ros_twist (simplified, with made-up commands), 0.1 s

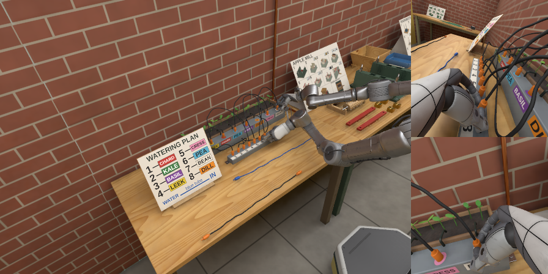R 906 -19 84, 27 69 -67, 92 -39 -3, 4, tips 17 34 122, 20 58 123, 7 49 68, -11 47 60. L 783 208 41, 74 19 -65, 28 -96 4, 1, tips 18 -38 121, 20 -62 123, 7 -48 67, -11 -46 60. Base. Camera -101 1099 1003, 70 -39 -60, -56 -82 -12

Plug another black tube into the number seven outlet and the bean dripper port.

right_twist: {linear: {x: 0.005, y: 0.000, z: 0.008}, angular: {x: 0.00, y: 0.00, z: 0.00}}
right_gripper: {position: 0.004}
right_thumb: {thumb_x: 0.000, thumb_y: -0.011, thumb_z: 0.012}
right_index: {index_x: -0.009, index_y: 0.009, index_z: 0.000}
right_middle: {middle_x: 0.000, middle_y: 0.000, middle_z: 0.000}
right_ring: {ring_x: 0.000, ring_y: 0.000, ring_z: 0.000}
left_twist: {linear: {x: 0.000, y: 0.000, z: 0.000}, angular: {x: 0.00, y: 0.00, z: 0.00}}
left_gripper: {position: 0.002}
left_thumb: {thumb_x: 0.000, thumb_y: 0.009, thumb_z: 0.011}
left_index: {index_x: -0.011, index_y: -0.011, index_z: 0.001}
left_middle: {middle_x: 0.000, middle_y: 0.000, middle_z: 0.000}
left_ring: {ring_x: 0.000, ring_y: 0.000, ring_z: 0.000}
cmd_vel: {linear: {x: 0.000, y: 0.000}, angular: {z: 0.00}}
